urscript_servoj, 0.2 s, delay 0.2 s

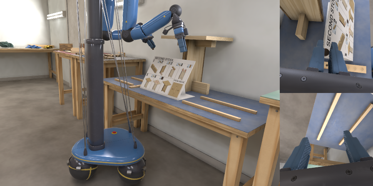R joints 48 -11 133 -1 -104 -2, 295 -461 1046, 19 -24 -95, 72 69 -3, 67. L joints 4 -13 124 42 -93 102, 402 87 1044, 26 -65 -71, -97 -19 -18, 14. Torso joints 822. Base. Camera -463 -1422 1089, 43 86 -26, 90 -44 4
servoj([0.8401, -0.1911, 2.3136, -0.0181, -1.8082, -0.0416]) # right
rq_move(72) # right
servoj([0.0632, -0.2281, 2.1640, 0.7305, -1.6208, 1.7858]) # left
rq_move(216) # left
set_torso([0.822])
set_base([0.000, 0.000, 0.0000])

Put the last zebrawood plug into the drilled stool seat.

servoj([0.0510, 0.0273, 2.1716, 0.7196, -1.7578, 1.9955]) # left
rq_move(255) # left
set_base([0.000, 0.000, -0.0001])
